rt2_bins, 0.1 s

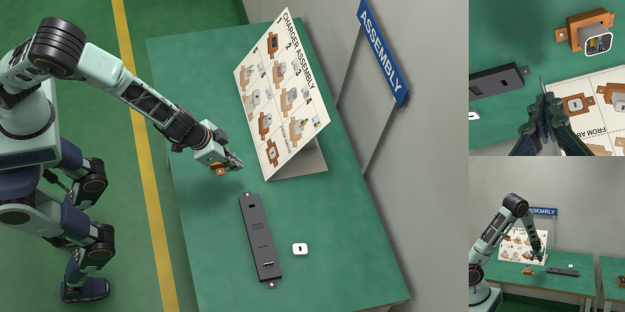R 556 -199 121, 54 0 -84, 0 100 0, 0. Base. Camera 311 -1009 1508, 15 51 -85, 97 -22 4

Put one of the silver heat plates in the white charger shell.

0 124 146 129 128 128 128 255 128 128 128
